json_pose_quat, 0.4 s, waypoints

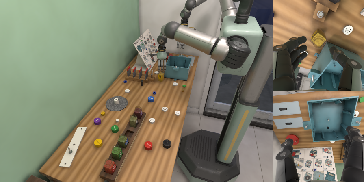R 400 -336 269, 1 0 -100, 0 100 0, 126, tips 0 -75 145, 23 74 147, 0 74 147, -23 74 147. L 520 -124 133, -1 0 -100, 34 -94 0, 57, tips 0 38 145, 23 -37 146, 0 -37 147, -23 -37 147. Base. Camera 213 1126 859, 32 -73 -60, -93 -36 -5
{"right": {"position": [0.400, -0.336, 0.269], "rotation": [0.004, 0.000, 1.000, -0.001], "gripper": 0.126, "thumb": [0.000, -0.075, 0.145], "index": [0.023, 0.074, 0.147], "middle": [0.000, 0.074, 0.147], "ring": [-0.023, 0.074, 0.147]}, "left": {"position": [0.520, -0.124, 0.133], "rotation": [0.001, -0.985, -0.171, 0.003], "gripper": 0.057, "thumb": [0.000, 0.038, 0.145], "index": [0.023, -0.037, 0.146], "middle": [0.000, -0.037, 0.147], "ring": [-0.023, -0.037, 0.147]}, "base": [0.000, 0.000, 0.000]}

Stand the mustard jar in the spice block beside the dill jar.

{"right": {"position": [0.400, -0.337, 0.269]}, "left": {"position": [0.520, -0.125, 0.098], "gripper": 0.058, "thumb": [0.000, 0.039, 0.145], "index": [0.023, -0.038, 0.146], "middle": [0.000, -0.038, 0.147]}}
